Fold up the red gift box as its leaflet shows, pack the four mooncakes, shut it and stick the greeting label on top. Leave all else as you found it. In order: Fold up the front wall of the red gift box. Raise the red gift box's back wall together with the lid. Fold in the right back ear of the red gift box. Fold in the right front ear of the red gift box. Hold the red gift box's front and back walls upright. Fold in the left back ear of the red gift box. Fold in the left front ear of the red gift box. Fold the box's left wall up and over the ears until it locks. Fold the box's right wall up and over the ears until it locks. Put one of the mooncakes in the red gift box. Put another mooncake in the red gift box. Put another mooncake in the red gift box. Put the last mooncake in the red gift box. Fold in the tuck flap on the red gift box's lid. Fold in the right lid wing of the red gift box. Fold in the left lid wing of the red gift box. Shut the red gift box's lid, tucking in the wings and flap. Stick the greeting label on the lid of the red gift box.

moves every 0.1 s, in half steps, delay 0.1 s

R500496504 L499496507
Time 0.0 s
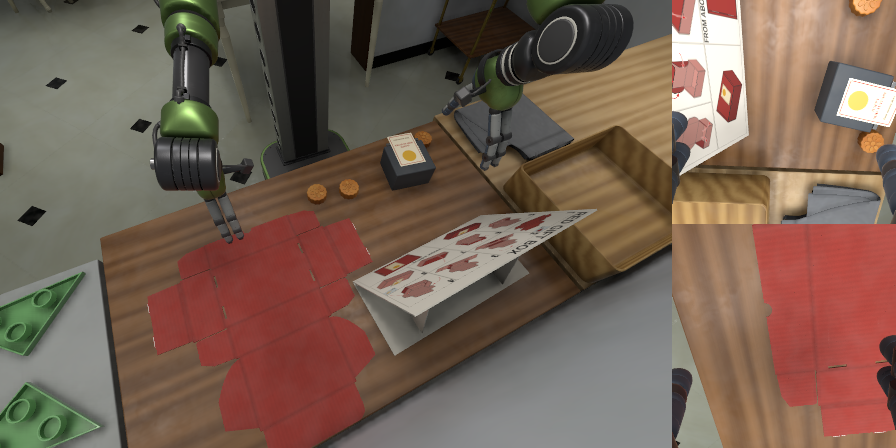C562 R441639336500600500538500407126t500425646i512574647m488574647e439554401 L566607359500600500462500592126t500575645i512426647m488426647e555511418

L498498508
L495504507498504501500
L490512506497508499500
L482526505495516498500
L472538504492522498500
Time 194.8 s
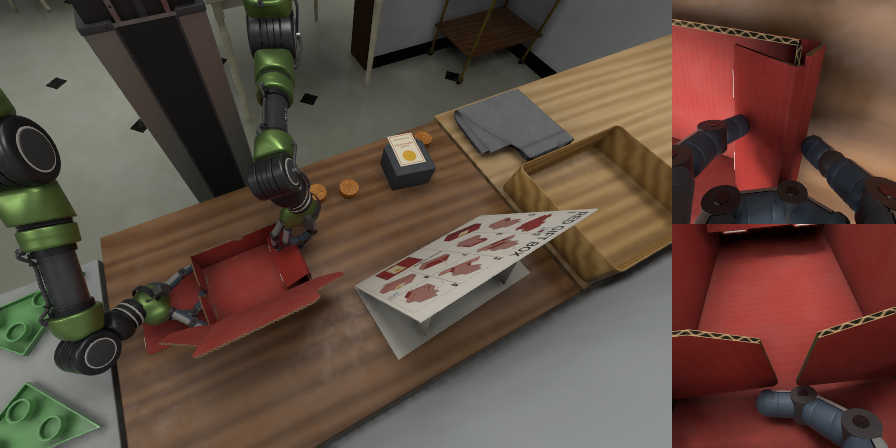C562 R426679299575558532540498408113t500412639i512595635m488489630e376589327 L476667326480594473585531543015t500524649i512462652m488522597e467595418

Rm500501500 Lt500503500i500485498
Ri500497502 Lt500496501i500497499
Lt500493501i500503500
Li500506501
L500500500i500507501
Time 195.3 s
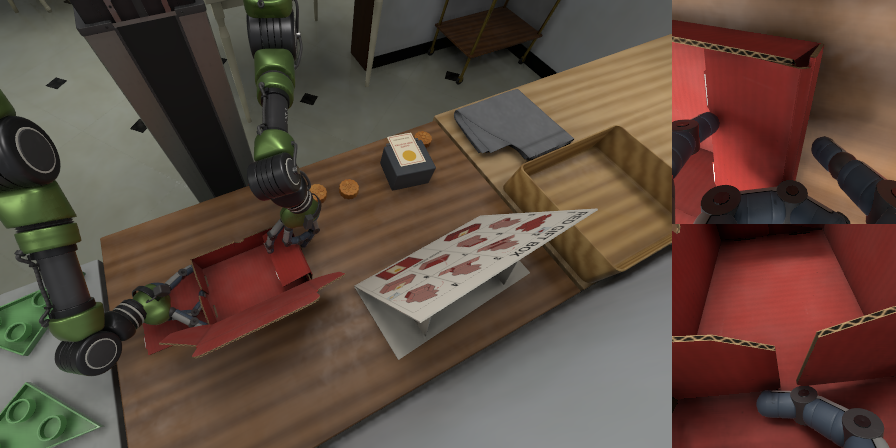C562 R426679299575557532540499408112t500413639i512595635m488490629e376588326 L476667326480594473585531543026t500528649i512447651m488522597e467595418

Rm500499501 Li500510501
Li500512501
Li500512501
Li500509500
Li500506500
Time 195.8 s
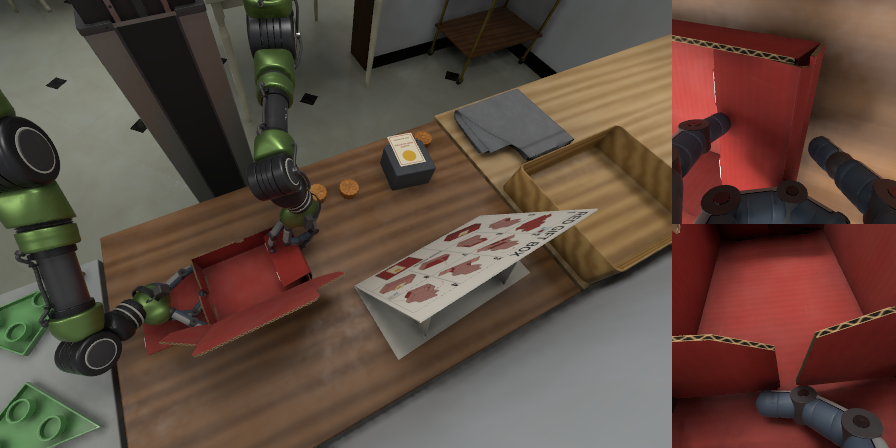C562 R426679299575557532540499408112t500413639i512595636m488489630e376588326 L476667325480594473585531543021t500526649i512454652m488522597e467595418

Li500501499
Li500497499
Li500494499
L500500500497494499500i500492499
L501500497494486497500i500492499
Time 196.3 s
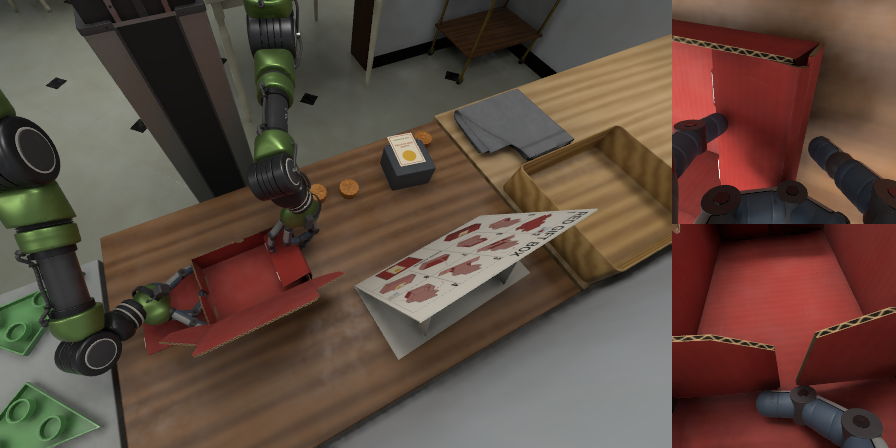C562 R426679299575558532540499408112t500413639i512595636m488489630e376588326 L476667326480594473585531543023t500526649i512451651m488522597e467595418

L501498497493480495500i500499500
L501498497493478495500i500503501
L502498499494484497500i500505501
hold
Li500505501
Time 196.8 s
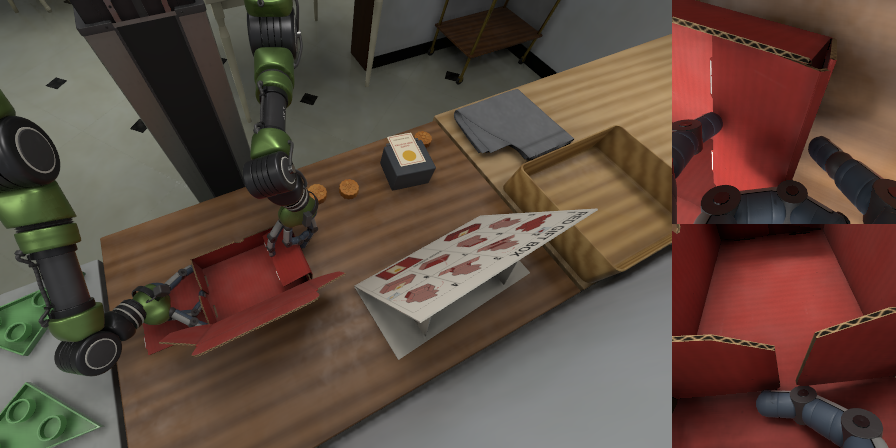C562 R426679299575558532540499408112t500413639i512595636m488489630e376588326 L477666325485593467580531551024t500526649i512449651m488522597e467595419

Li500507501
Li500508501
Li500508501
Li500507500
Li500506500
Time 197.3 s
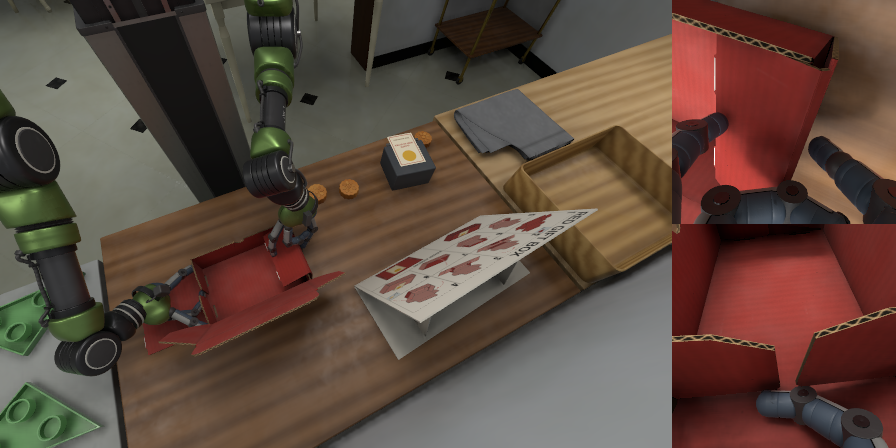C562 R426679299575558532540499408112t500413639i512594636m488489630e376588326 L477666325486593466580531552022t500526649i512452652m488522597e467595419

Rt500497498i500495503 Li500504499
Rt500496497i500492505 Li500501499
Rt500495496 Li500499499
Rt500498499m500502502 Li500498500
Rt500501501m500504503 Li500497501
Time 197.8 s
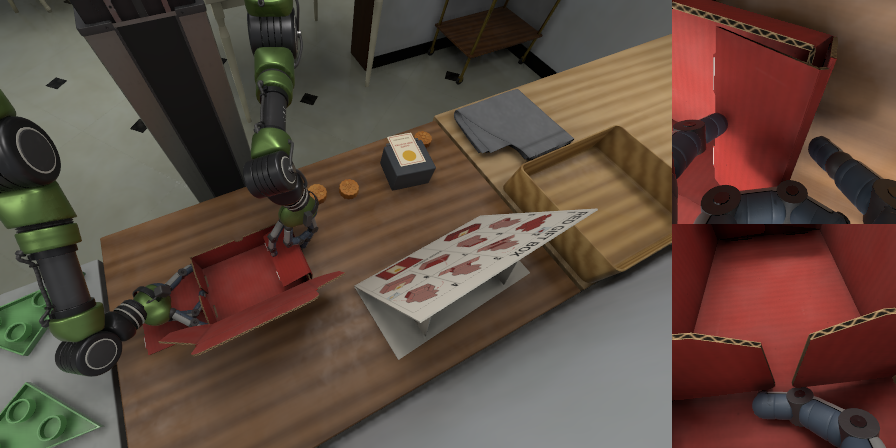C562 R426679298576557531539498408115t500407635i512592637m488487628e376588326 L477667325486593466580531552022t500526649i512452651m488522597e467595419

Rt500506505m500506505 Li500497501
Rt500510507m500508506 Li500499501
Rt500504502m500502501 Li500501500
Rt500504502m500502502 Li500502500
Ri500494504m500501503 Li500502500
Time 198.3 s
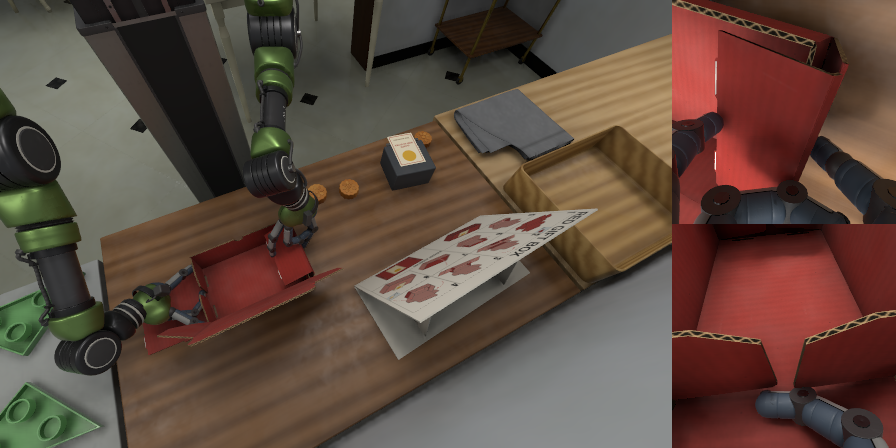C562 R426679298576557531539498408114t500409637i512592637m488489629e376589327 L477666325486593466580531552024t500526649i512449651m488522597e467595420

Rm500502504 Li500503500
Rt500504502i500495503m500503505 Li500505499
Rm500505506 Li500506499
hold
Li500504500
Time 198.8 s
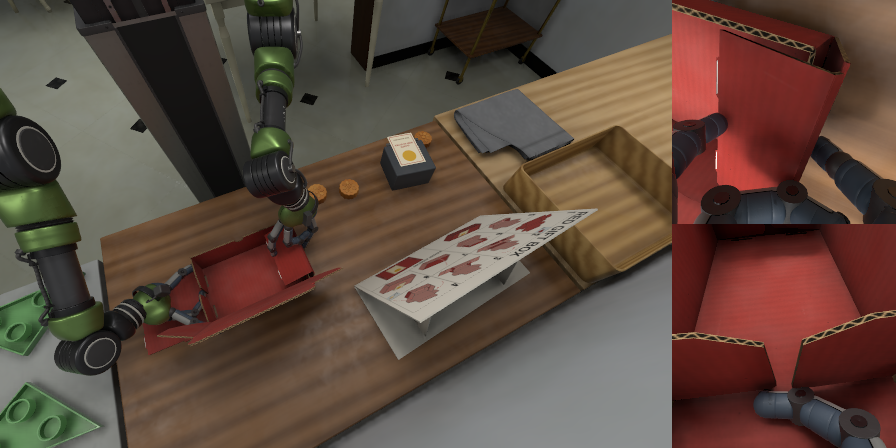C562 R426679298576557531539498408112t500410637i512590638m488488629e376589327 L477666325486593466580531552022t500526649i512452650m488522597e467595419

Li500502501
Li500500502
L497498499502494499500
L496498498504488500500i500499502
L495498496504482500500i500498501
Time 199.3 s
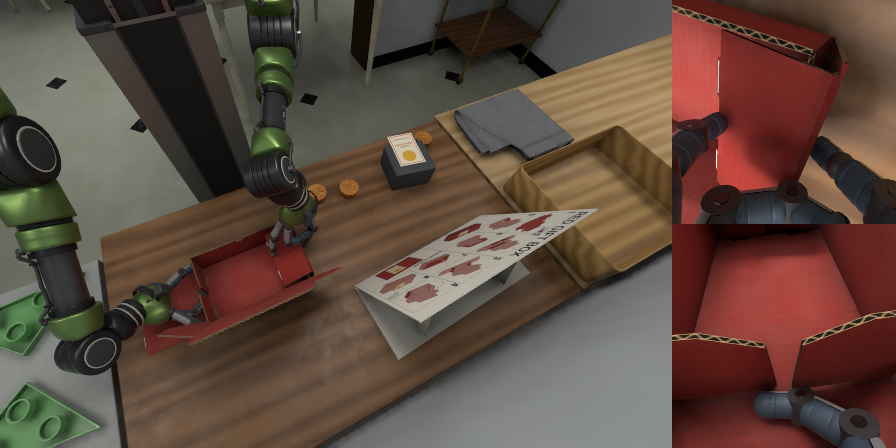C562 R426679298576558531539498408112t500410637i512590638m488488629e376589327 L477666325486593467579531553022t500526649i512452652m488522597e467595419

L496498493504480500500i500498500
L494498494505478502500i500499498
L495496496505480502500i500500498
Lt500498501i500501499
L497498499503492501500t500497501
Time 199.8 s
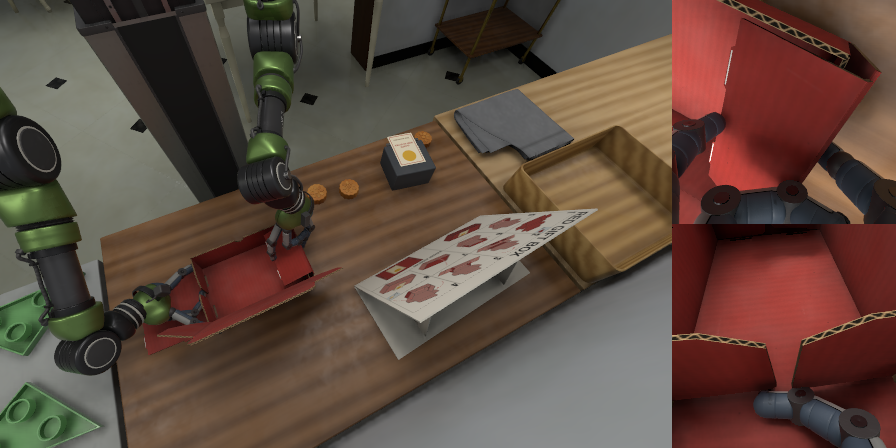C562 R426679298576558531539498408112t500410637i512590638m488488629e376589327 L476666324490594468571529564024t500528649i512450651m488522597e467596416

Lt500496501
Lt500495500
Lt500495498
Lt500496497
Lt500499497
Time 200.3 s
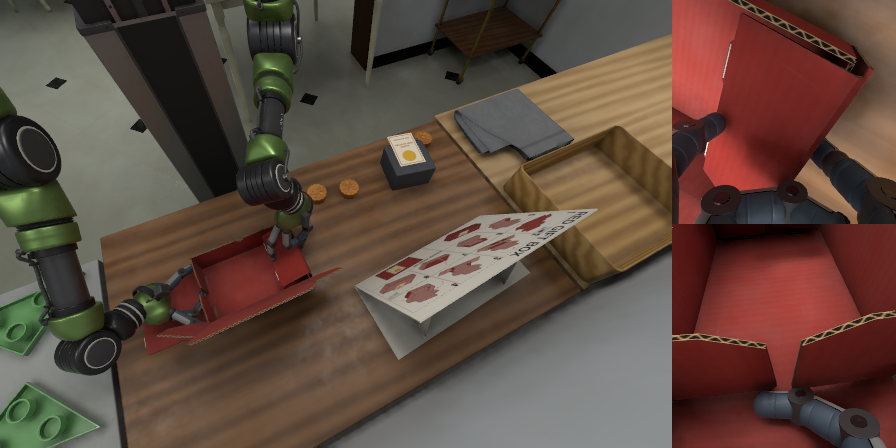C562 R426679298576558531539498408112t500410637i512590638m488488629e376589327 L476666324491595469570528566020t500524650i512451651m488522597e467596415

Lt500501498
Lt500503499i500500498
Lt500505501i500520500
Li500522499
Lt500498502i500521498
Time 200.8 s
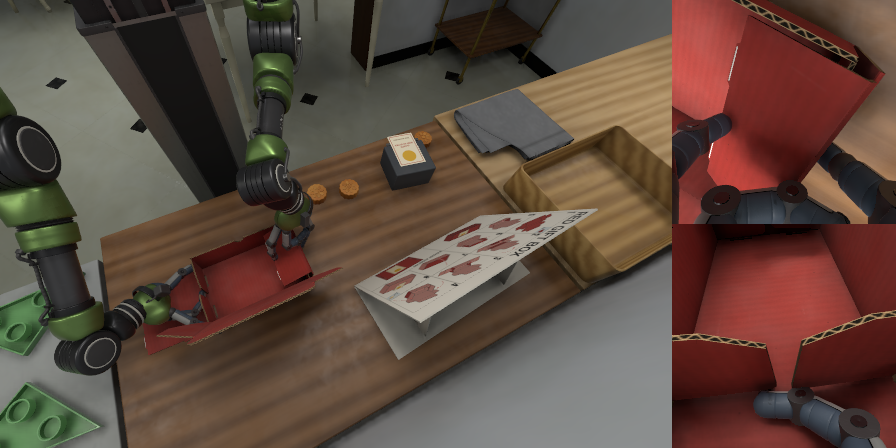C562 R426679298576558531539498408112t500410637i512590638m488488629e376589327 L476666324491595469570529566021t500529648i512460651m488522597e467596415

Lt500494503i500521497
Lt500491503i500521496
Lt500490501i500520494
L500500500t500491498i500520493
Lt500495496i500519492
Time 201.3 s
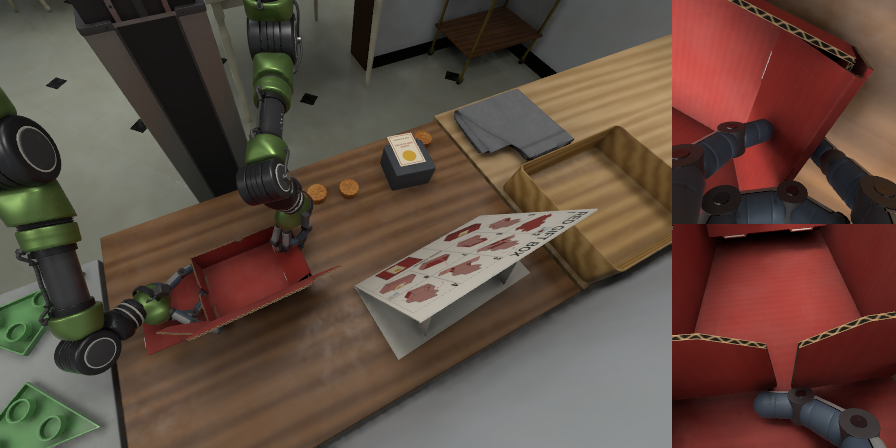C562 R426679298576558531539498408112t500410637i512590638m488488629e376589327 L476666324491595469570528566002t500523652i512486646m488522597e467596415

Lt500504496i500518491
hold
Lt500504500
Li500516490
Lt500500501i500517489
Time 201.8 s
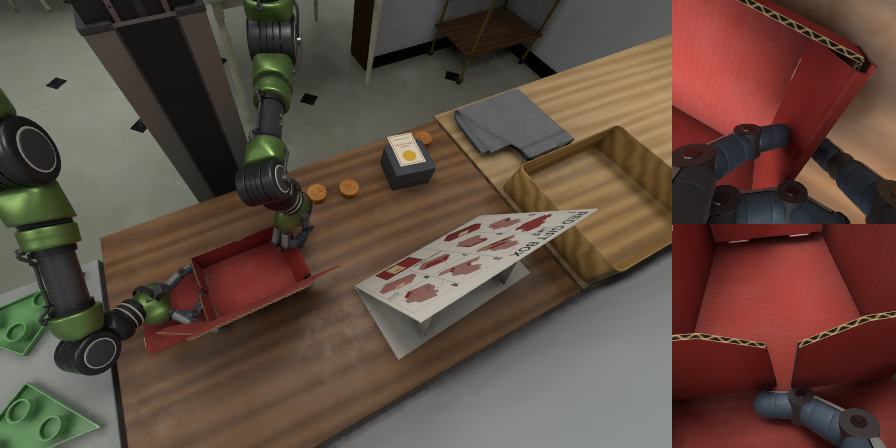C562 R426679298576557531539498408112t500410637i512590638m488488629e376589327 L475666323491594469570529566001t500527648i512496642m488522597e467596414

Li500517489
Rm500501501 Li500517489
Rm500503501 Lt500499500i500517489
Rm500504502 Li500517489
Rm500505503 Lt500487497i500511494
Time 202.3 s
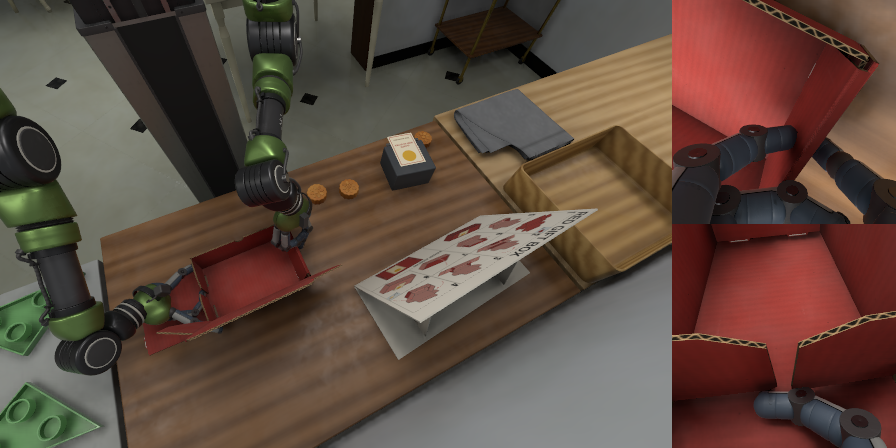C562 R426679298576557531539498408112t500410637i512590638m488488628e376589327 L475666323491594468570529566000t500527649i512501640m488522597e467596414

Rm500505504 Lt500474492i500509493
Rm500506506 Lt500472489i500510492
Rm500506507 Lt500472488i500512491
Lt500473487i500517489
Lt500473486i500517490
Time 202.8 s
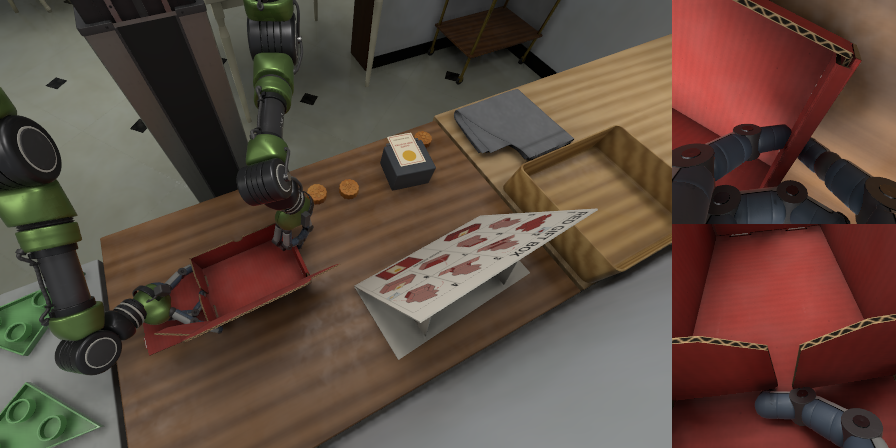C562 R426679298576558531539498408112t500410637i512590638m488489629e376589327 L476666324491595469569528566000t500516646i512497641m488522597e467596415

Li500517490
Li500517490
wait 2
L497510502498498504500
L498518504498494504500
L498522505500494500500
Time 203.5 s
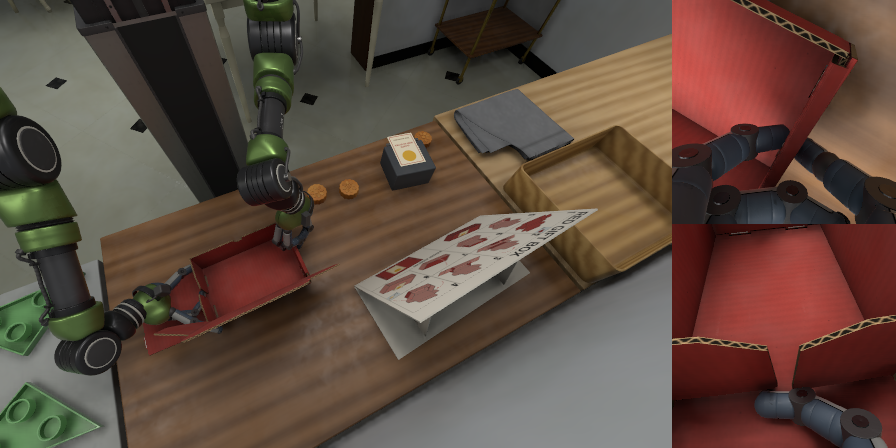C562 R426679298576558531539498408112t500410637i512590638m488489629e376589327 L476666324491595469569528566000t500514645i512496640m488522597e467596415

L498520505503494494500
L498516504506498487500
L495516503510498481500
L494516501511500478500
L494516501511500475500
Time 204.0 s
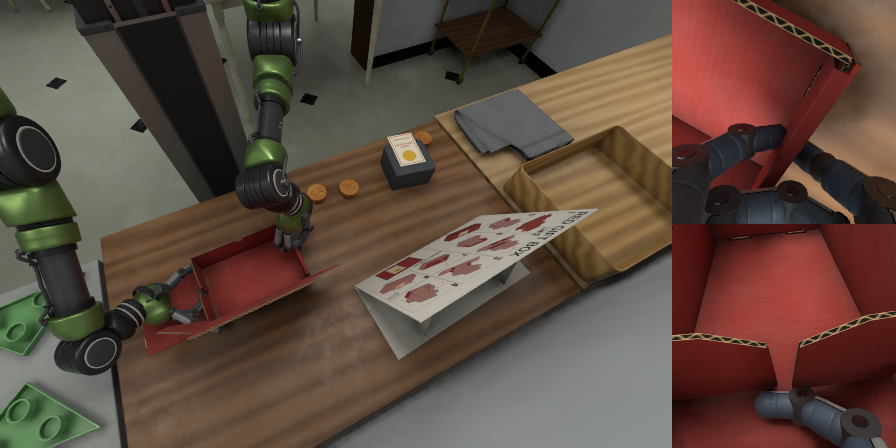C562 R426679298576558531539498408112t500410637i512590638m488488629e376588327 L477669325497596471568523569000t500511644i512494640m488522597e467596413

L494518501513502474500
L494520501513500474500
L494526501514502476500i500510499
L494530501512500477500i500511500m500498501
Li500510501m500497503
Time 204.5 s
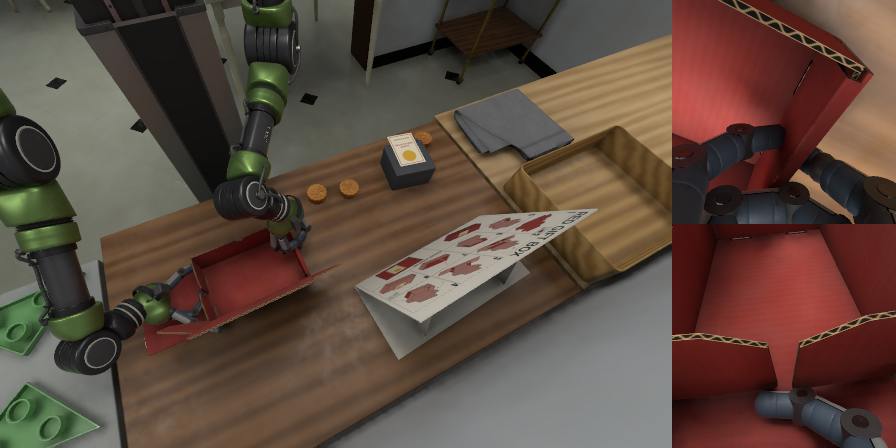C562 R426679298576558531539498408112t500410637i512590638m488489629e376588327 L477669325513597479570506571000t500510643i512493641m488523596e467596407

Li500512498m500496505
L494526501i500513496m500496509
L494526501502502499500m500495512
Lm500494513
hold
L494524501
L494510501501502502500
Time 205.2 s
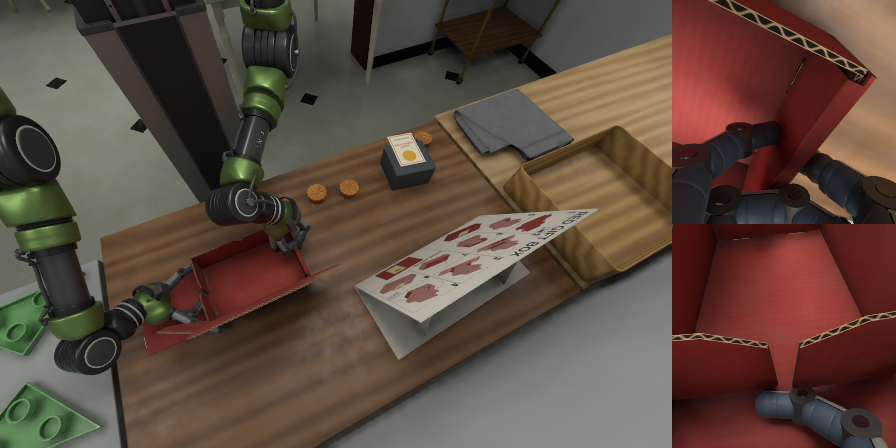C562 R426679298575558531539498408112t500411637i512590638m488489629e376588326 L477670325520596482570499571000t500508642i512490645m488523595e467596405

L496498500
L496496500501502502500
hold
Lm500500499
Lt500481489m500501498
Lt500480488m500502497
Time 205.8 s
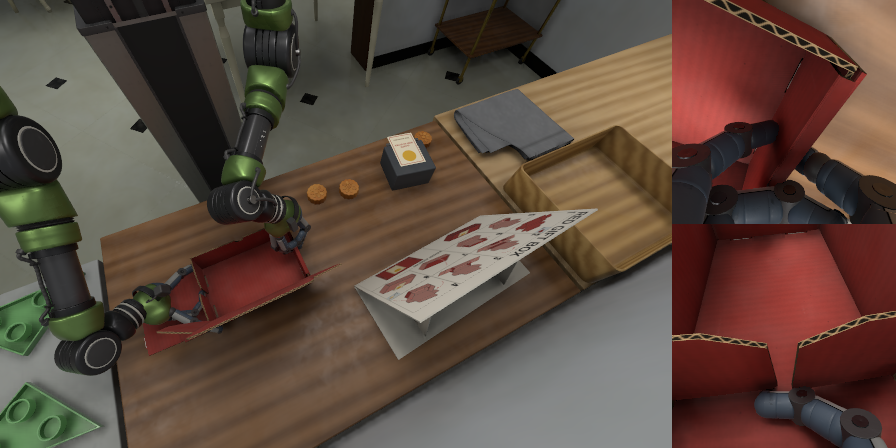C562 R426679298575558531539498408112t500410637i512590639m488488629e376589327 L477669325518597482571500571000t500507643i512489646m488521598e467596406

Li500514495
L495500498t500497497i500496500
Lt500517501i500488500m500499501
Lt500524505i500482504m500499502
Rm500501501 Lt500530506i500479504
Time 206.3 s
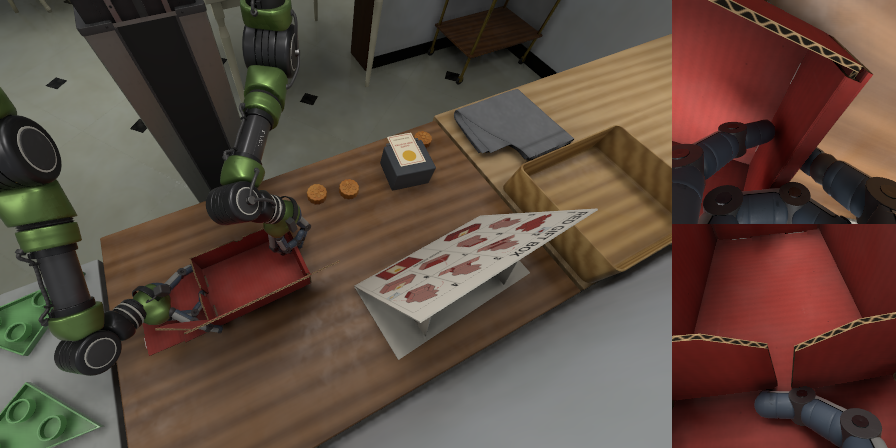C562 R426679298576558531539498408111t500410637i512589639m488489629e376589327 L477669325518597482571500571000t500516643i512482646m488523596e467596406

Rm500502502 Lt500528502i500481502
Lt500522498i500485499m500499501
Rm500503504 Lt500515497i500486498m500499502
Ri500498501 Lt500507498i500486497m500498502
Rm500504506 Li500488498m500498503
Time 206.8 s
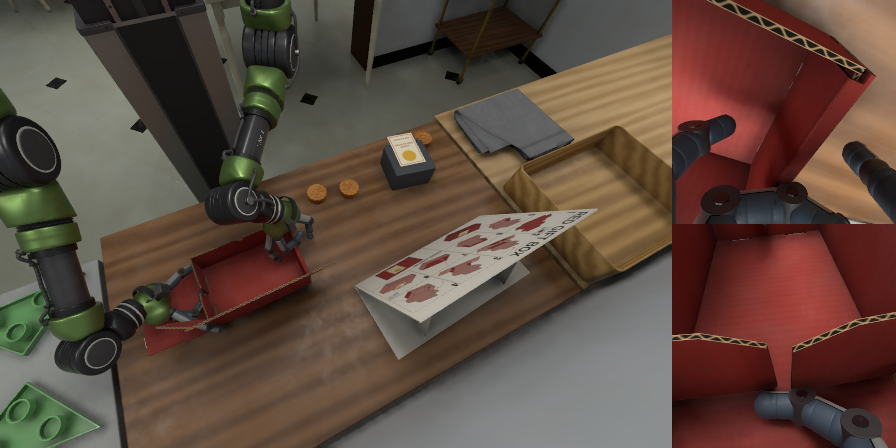C562 R426679298576558531539498408111t500410637i512589639m488488628e376589327 L477669325518597482571500571046t500552645i512456648m488522597e467596406

hold
hold
hold
Rt500489492i500512492m500502501 Lm500500502
Rt500482485i500518487m500503502
Rt500483486i500517486m500504503
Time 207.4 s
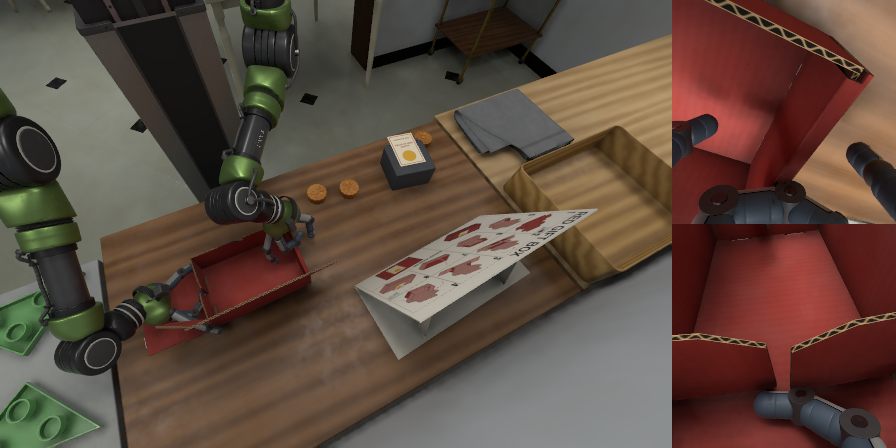C562 R426679298576558531539498408120t500405633i512595635m488488628e376589327 L477669325518597482571500571052t500553645i512446647m488522598e467596406

Rt500489489i500508493m500505505 Lm500500502
Rt500495495i500501499m500507507 Lm500500501
Ri500498502m500508508
hold
Rm500508508 Lm500499500
Ri500499501m500509508 Lm500499499
hold
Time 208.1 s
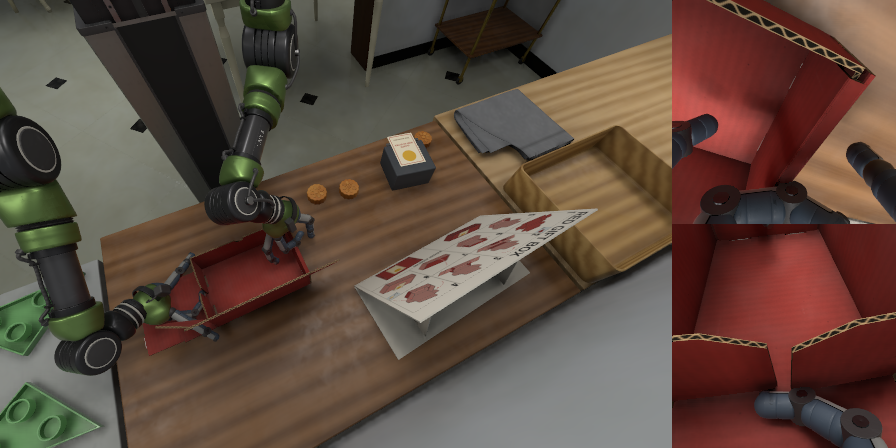C562 R426679298576558531539498408126t500390620i512604628m488488629e376589327 L477669325518597482571500571052t500553645i512446647m488522597e467596406

Rm500509508
Lm500499501
Lm500500502
Lm500500503
R499504503 Lm500500504
R493498499 Lm500500504
R484490495m500509508
R466484485495502496500m500509508 Lm500499502
R449480476489504493500 Lm500499501
R438476468477506488500m500500499 Lm500498500
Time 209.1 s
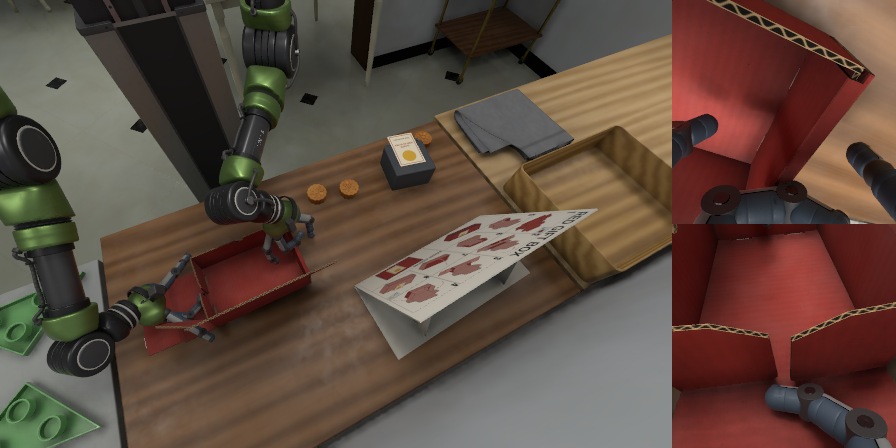C562 R423677297576558530539497408126t500390620i512604628m488496636e375589328 L477669325518597482571500571051t500553645i512446647m488522598e467596406

R432470465468508484500m500494495 L498496501498502501500m500497499
R430464466459512484500t500503503m500493494 L495476503493514499500
R429456469456514488500t500504505 L490452503488528500500
R432450474456510491500 L489432504483540498500m500500501
R440448479458506494500t500503503 L487426505481542499500t500502501m500502501
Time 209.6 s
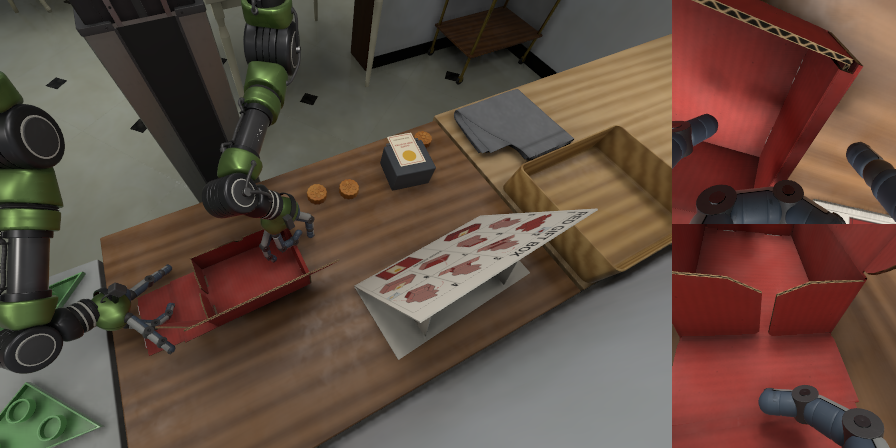C562 R410671289583555512531473409126t500393623i512604628m488490631e368593341 L476665325517596477576502564053t500553645i512446647m488520597e467596409

R453452485460496495500m500499499 L491444505486532499500
R464458488463486496500 L495466503m500501500
R473464490464476497500
R479468491467470498500 L500496500
R482470492467466498500
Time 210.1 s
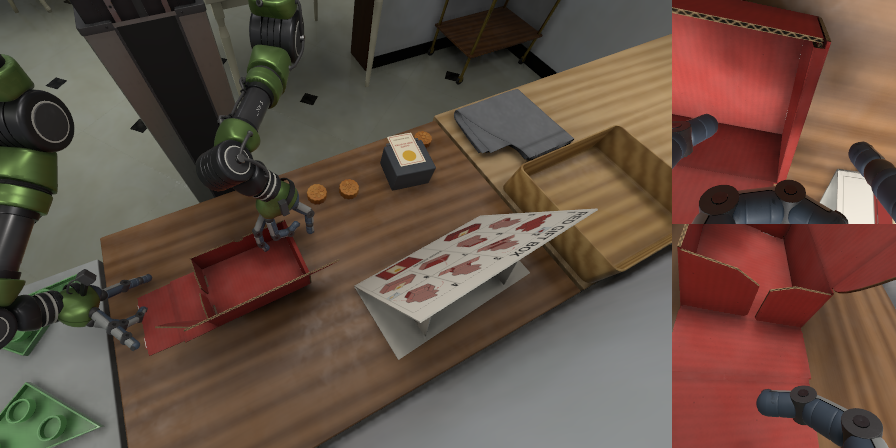C562 R402662286584554503535449421126t500396626i512604628m488489630e366595352 L474656325512594468586506550054t500555646i512446647m488521598e469595418

R485472494469464497500
R488472495469462497500
R489472497469460497500
R491472496467460498500
R491474496467460498500
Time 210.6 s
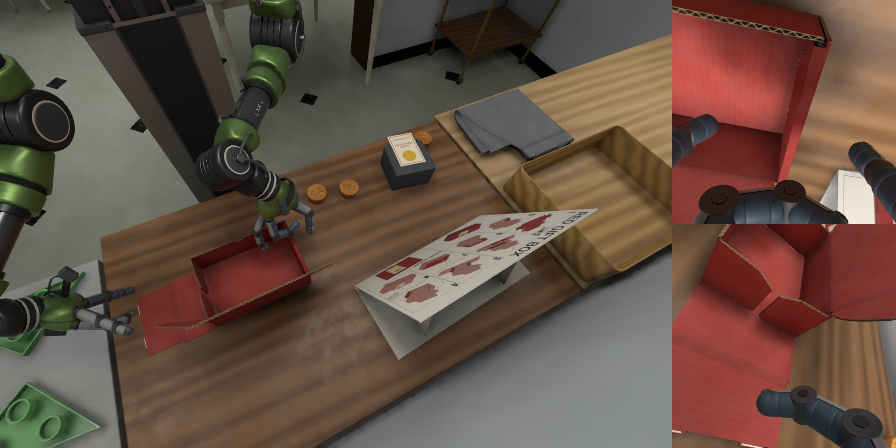C562 R399657285583554512551434445126t500396626i512604628m488489630e367595352 L474656325512594468586506550054t500555646i512446647m488521598e469595418

R491474496467462498500
R491474496469462497500
R489472497469460497500
R489472497469460499500
R491472496469460499500
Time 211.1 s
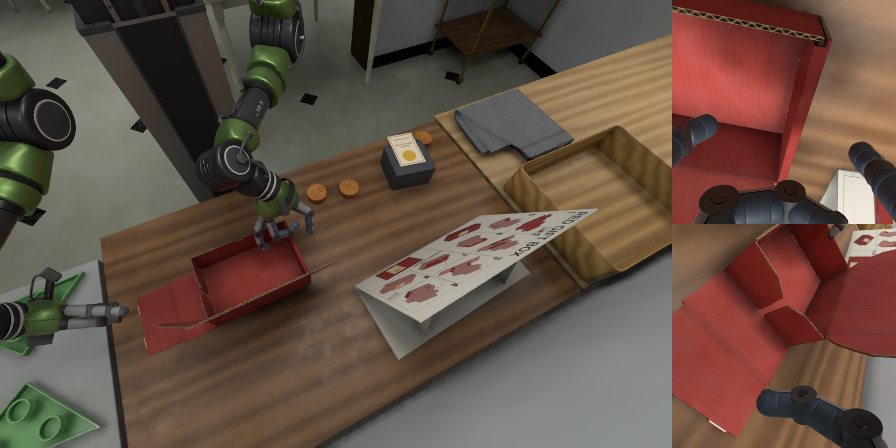C562 R397652284580556522560424476126t500396626i512604628m488489630e367595353 L474656325512594468586506550054t500555646i512446647m488521598e469595418

R491472496469460497500
R491472496469460497500
R491472496469462497500
R491472496467462498500
R491474496469464499500
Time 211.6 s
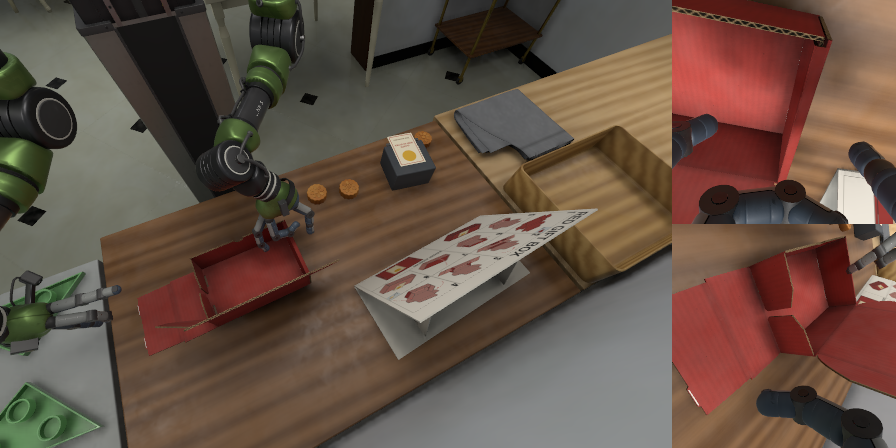C562 R395647283573561530561422509126t500396626i512604628m488489630e367595354 L474656325512594468586506550054t500555646i512446647m488521598e469595418

R492482498477472499500
hold
R498494501
hold
hold
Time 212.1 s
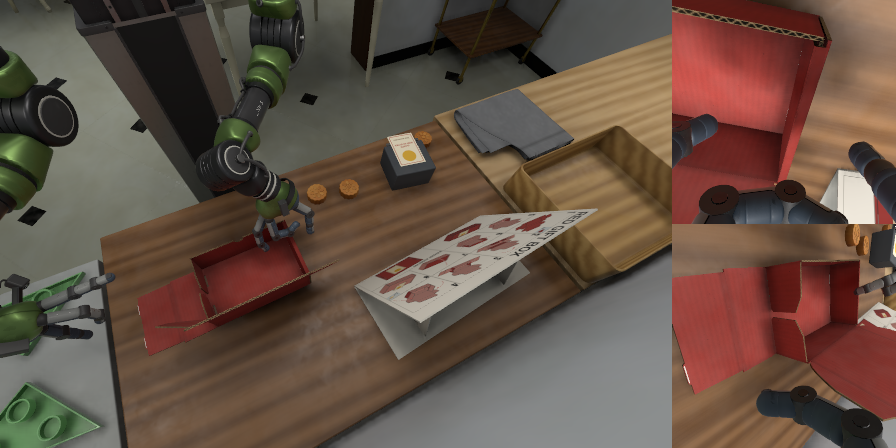C562 R394644282569564533558424527126t500396626i512604628m488489630e367596355 L474656325512594468586506550054t500555646i512446647m488521598e469595418

hold
R492524502506500487500t500516513i500471517m500523513 L462488482503506501500t500496500i500504500m500488523
R484550500513502474500t500540520i500458519m500568517 L427478461506512499500t500501500i500499500m500431549
R476572498517502465500t500538516i500465513 L400478446509516500500t500501500i500499500
R475582496515502466500i500481504 L403492447511514499500
R479586496513500470500t500513501i500494500 L430528462513510502500m500472502
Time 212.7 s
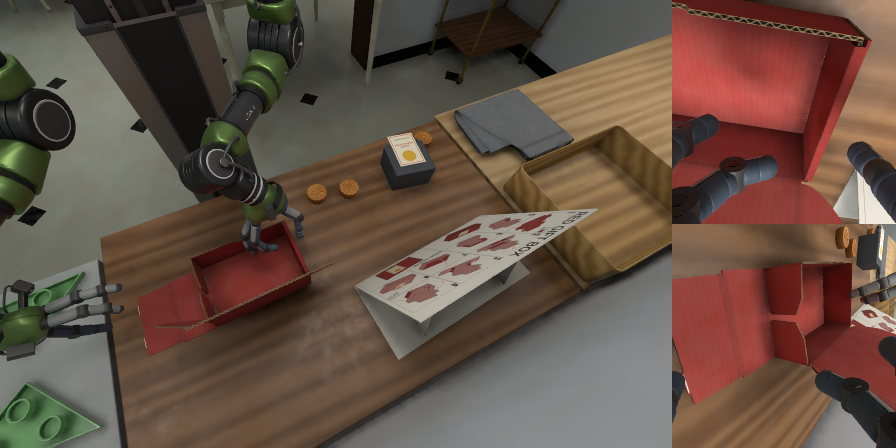C562 R392650282575555536550417523109t500428644i512567646m488541649e366595351 L466654320511594469588505547077t500555646i512447647m488474645e468596412

R486584499510500476500i500495500 L463564480514506504500
R494560501t500501500i500499500 L493592495513504506500
R498534504t500506501i500495501m500496500 L508602502512502505500
Rt500501500i500498500m500501500 L510598506509500504500
L509586504506500503500
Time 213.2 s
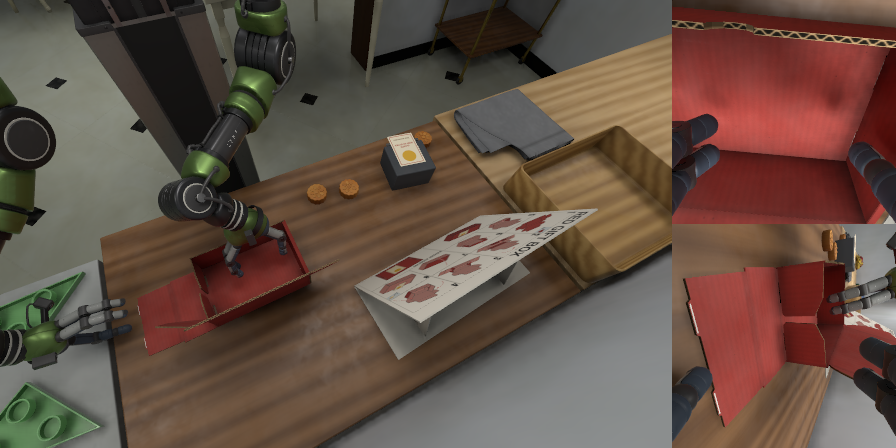C562 R389663281583540540536408517100t500441646i512559647m488556647e364594342 L458666315508597477590502543091t500555646i512446647m488447647e465596401

L505572504
L502562503
L501540502
L503530505
Li500499501
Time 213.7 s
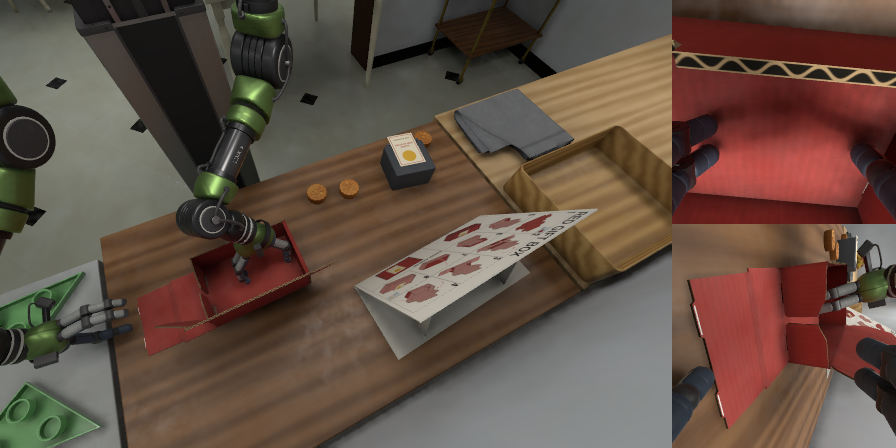C562 R389664282583540539537409517099t500441645i512558647m488557647e364593342 L459677315507598480590502543093t500557645i512447646m488447647e464595397

Li500498501
L504530507t500497501
Li500498502
hold
Lt500497501
R503500498 Li500497502
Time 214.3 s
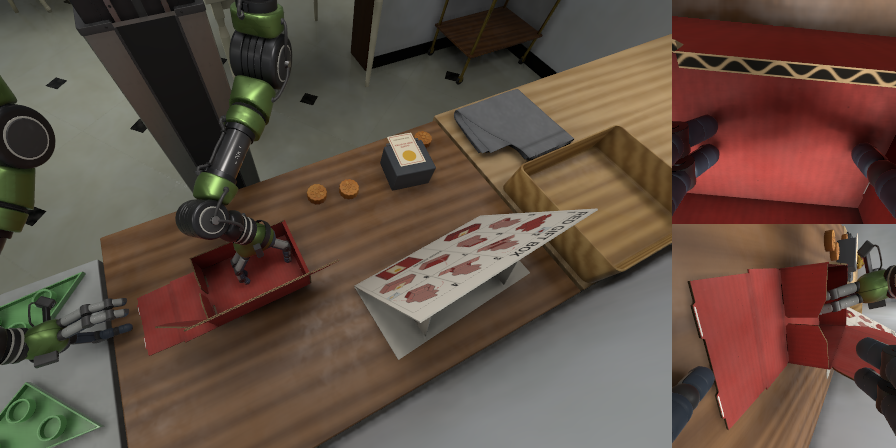C562 R389664282583541539537409517099t500441645i512558647m488557647e364593342 L459677315507598480590502543093t500557645i512447645m488447647e463595397

R504500495 Lt500496501
Li500497503
hold
Lt500496502i500497503
Lt500495502i500496502
hold
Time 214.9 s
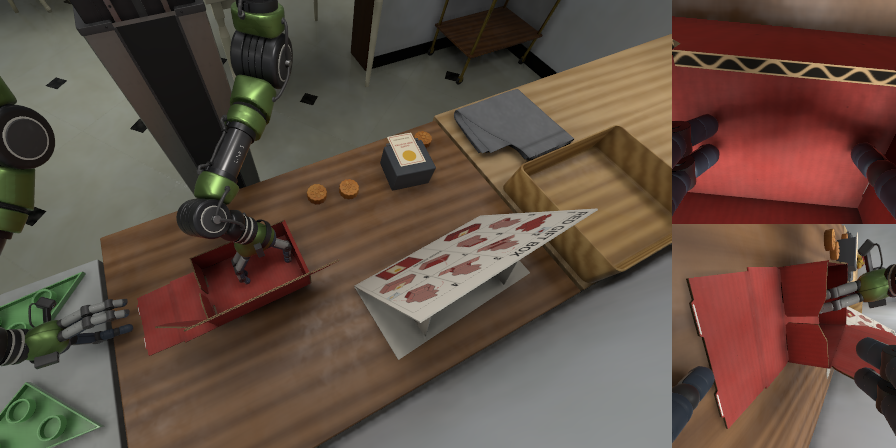C562 R390664282583541539537409517099t500441645i512558647m488557647e364593341 L459677315506598480590503543093t500556645i512447647m488447647e464595397

hold
R508510502499500503500
R515520506 Lt500495501
R521522509 Li500495501
R524516510
R520508507 Lt500495501
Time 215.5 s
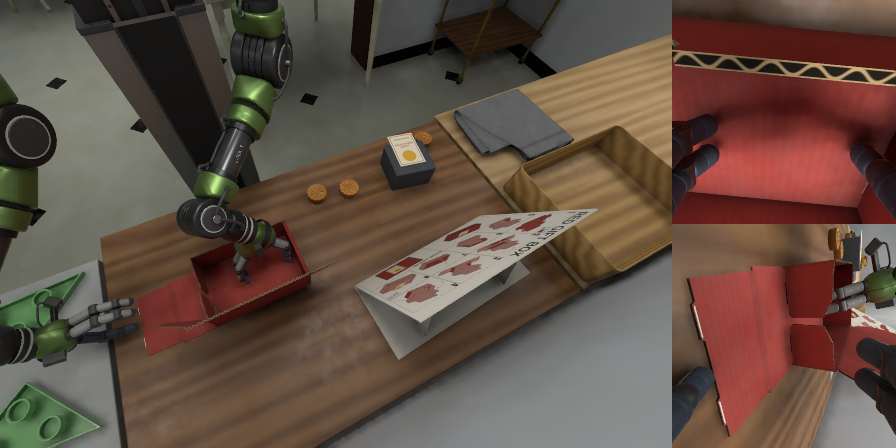C562 R391666282582542539538409518099t500442645i512558647m488557647e364594342 L459677315506598480590503543092t500556645i512446647m488447647e464595397

R520506507 Lt500495501
R517504506t500497500
R517502506t500496500
R509498504506500490500t500496500
R502494499511500478500t500496500
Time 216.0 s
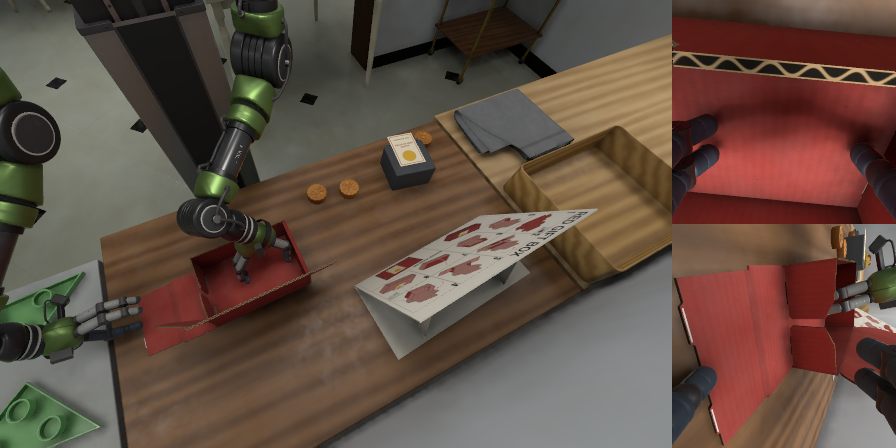C562 R394667283582543539539410518098t500443646i512558647m488557647e365594344 L459677315506598479590503543092t500556645i512446647m488447647e464595397

R495490496516500468500 Lt500494501i500494500
R493484495519500464500t500498500
R494480497515500466500
R496476498514500472500
R500480500t500505501
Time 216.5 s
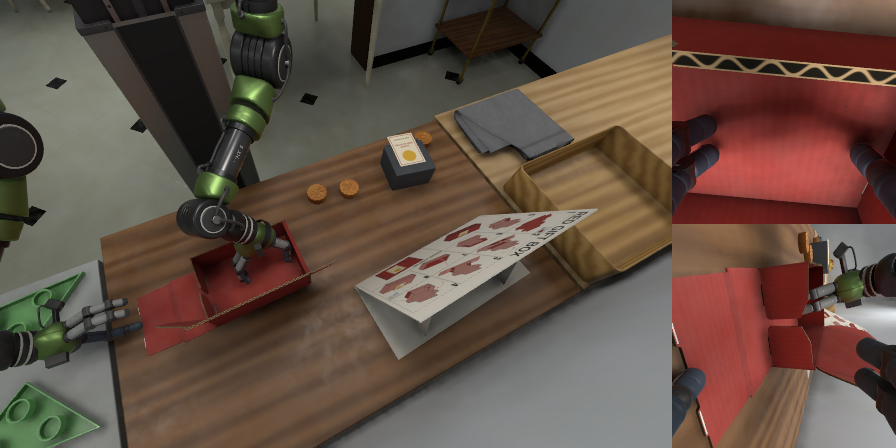C562 R392664282588525542523403510106t500435644i512558647m488557647e362592336 L459677315507598480590503543092t500556645i512446646m488447647e464595397

R504486502506500487500t500507502
R506494503t500509502 Lt500494502
Rt500510502 Li500494501
Rt500510502
Rt500510502 Lt500493501
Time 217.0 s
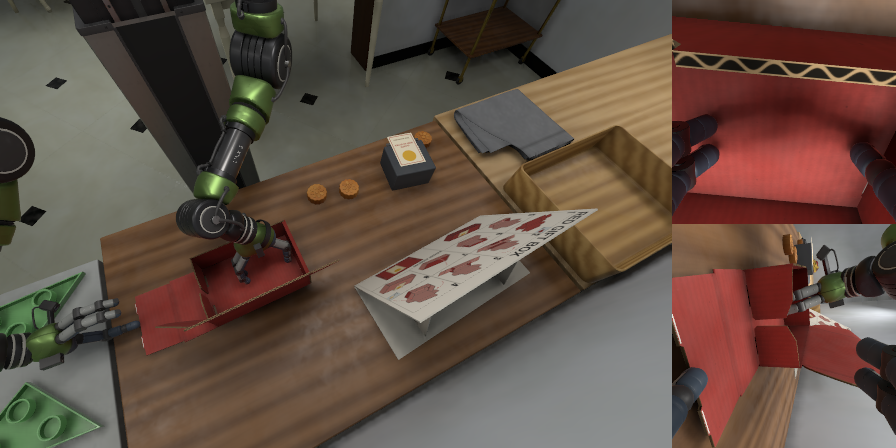C562 R391661282589519542518402508103t500437645i512558647m488557647e361591333 L459677315507598480590502543092t500556646i512446646m488447647e464595397

Rt500509502
Rt500509502
Rt500508501
hold
hold
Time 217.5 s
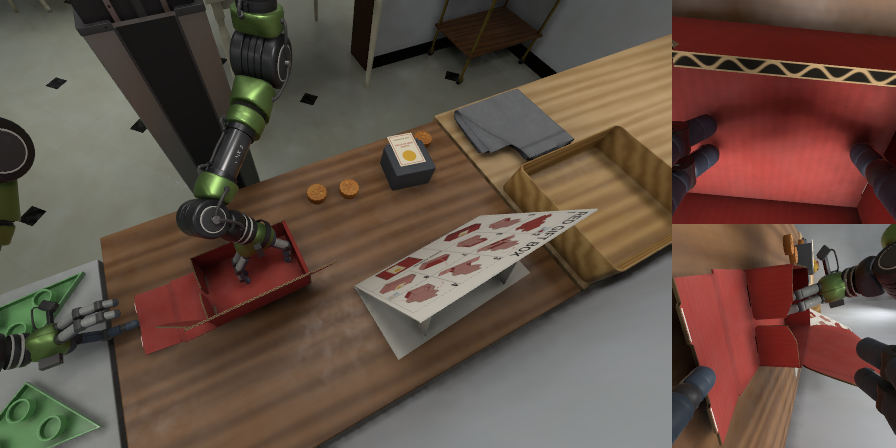C562 R391661282589520542518402508098t500443646i512558647m488557647e361591333 L459677315507598480590502543092t500556645i512446646m488447647e464595397

Li500493502
Rt500503501
R513498506 Lt500493502
R516488507503500494500t500502501 Li500493501
R519480510t500502501
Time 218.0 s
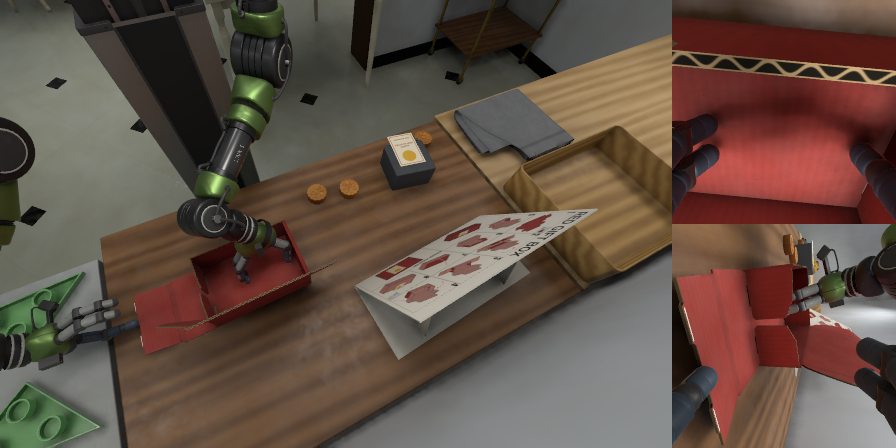C562 R391661282589520542518402508097t500444646i512558647m488557647e361591333 L459677315506598480590503543092t500556646i512446647m488447647e464595397

R526472513502500496500t500502501 Lt500495501
R535468517500500500500 Lt500494500i500501500m500503500
R544466521497500506500t500502501 Lt500489500i500505500m500507500
R551468524495500512500 Lt500485500i500508500m500509500
R557472528493500516500t500501501 Lt500488501i500507501m500504500
